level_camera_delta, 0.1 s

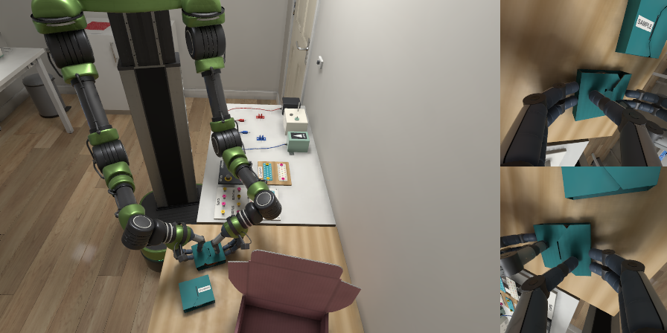R -159 891 531, 31 94 13, -88 33 -35, 15, tips 0 -17 146, 12 16 147, -12 15 147. L -66 900 544, -39 91 -15, -84 -42 -34, 15, tips 0 16 145, 12 -15 147, -12 -16 146. Base. Camera 1692, 2 68 73, 100 -3 0

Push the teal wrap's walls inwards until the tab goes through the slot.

R502500501498500504499t500499500i500499500m500499500 L500500500500500500499t500500500i500500500m500501500 B500500500
